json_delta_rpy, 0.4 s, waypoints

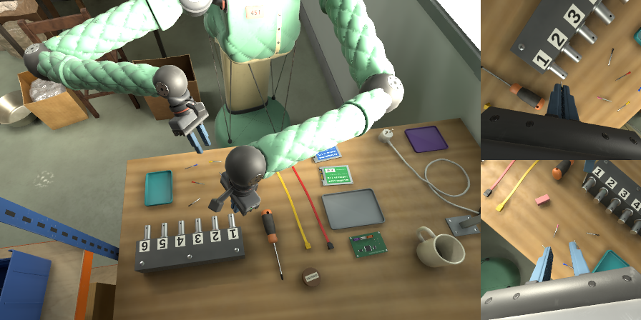R 582 -346 134, 49 18 -85, 67 -71 23, 30. L 791 -298 112, 7 -16 -98, -95 -30 -1, 2. Camera 1029 -331 815, -47 11 -88, 27 96 -3

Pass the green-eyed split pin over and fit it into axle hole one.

{"right": {"position": {"x": 0.1, "y": -0.2, "z": -0.1}}, "left": {"position": {"x": 1.0, "y": -7.2, "z": -2.3}, "rotation": {"roll": 0.0, "pitch": 0.1, "yaw": 0.0}, "grip": 0.00}}
